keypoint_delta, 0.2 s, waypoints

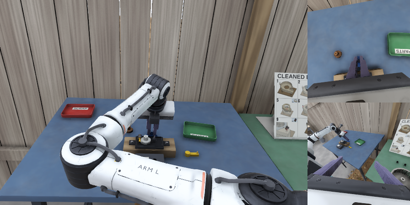R 559 273 398, -63 54 56, 77 33 54, 128. L 20 489 702, -1 90 43, 100 0 3, 10. Camera 520, 3 46 89, 100 -6 0

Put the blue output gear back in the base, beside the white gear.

L500478500490500500510500501
